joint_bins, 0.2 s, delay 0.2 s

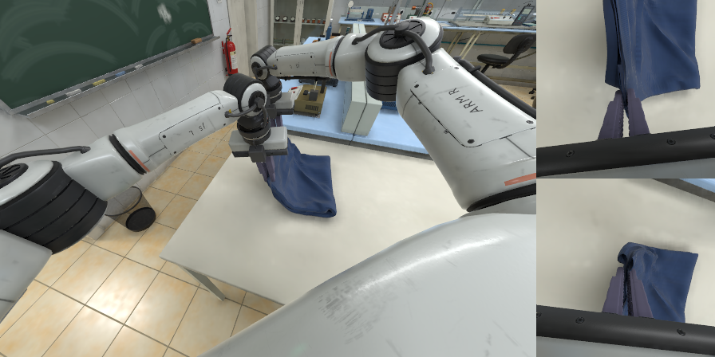R joints 104 22 -124 51 -74 79 62, 631 -306 939, 5 -22 -97, -61 -78 14, 7. L joints 85 -14 -81 59 -99 84 42, 465 -190 942, 5 -22 -97, -52 -84 16, 8. Torso joints 365. Base. Head -25 48. Camera 142 -34 1332, 61 -28 -74, -42 -91 0

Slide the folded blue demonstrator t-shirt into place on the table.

138 129 131 128 129 137 125 9 139 128 135 128 133 136 128 10 128 128 128 128 128 128
